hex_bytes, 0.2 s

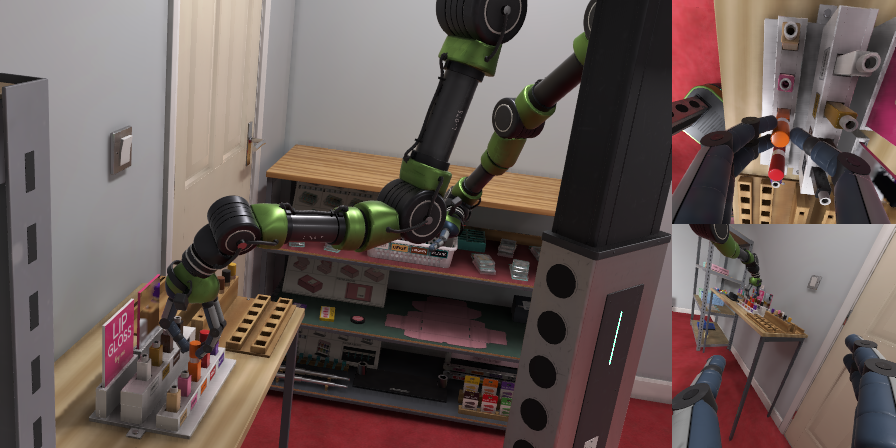R 269 592 1849, -77 -1 -63, -57 -43 70, 126, tips 0 -75 146, 12 74 147, -12 74 147. L -185 616 1153, 5 100 0, -99 5 16, 13, tips 0 15 144, 12 -16 146, -12 -16 146. Base. Camera 705, 3 31 95, 100 -10 0

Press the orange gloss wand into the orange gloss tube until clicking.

80080080080080080000080080080080080080080080080076381271180A80081EC9280084E80D8007B28008007C17FF800800800
